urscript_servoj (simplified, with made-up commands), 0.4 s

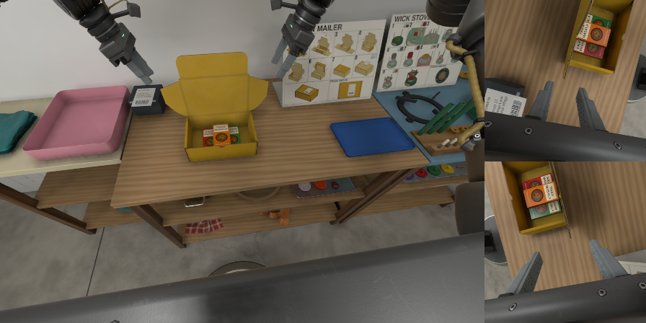R joints 116 18 -128 58 -57 52 -126, 678 -200 251, 2 38 -92, 100 -5 1, 72. L joints 115 13 -131 50 -57 57 -129, 692 193 247, 2 -37 -93, -100 -3 0, 35. Torso joints 685. Base. Head -8 55. Camera 122 -9 570, 57 -8 -82, -14 -99 0
right: servoj([2.0304, 0.3087, -2.2276, 1.0041, -0.9930, 0.9098, -2.2067])
right: rq_move(87)
left: servoj([1.9989, 0.2270, -2.2810, 0.8688, -1.0005, 0.9880, -2.2587])
left: rq_move(173)
set_torso([0.685])
set_base([0.000, 0.000, 0.0000])
set_head([-0.1412, 0.9606])

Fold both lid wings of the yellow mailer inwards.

right: servoj([2.0136, 0.2622, -2.2692, 0.9262, -0.9800, 0.9535, -2.2250])
left: servoj([1.9976, 0.2372, -2.2698, 0.8793, -0.9974, 0.9725, -2.2575])
set_base([0.000, 0.000, -0.0002])
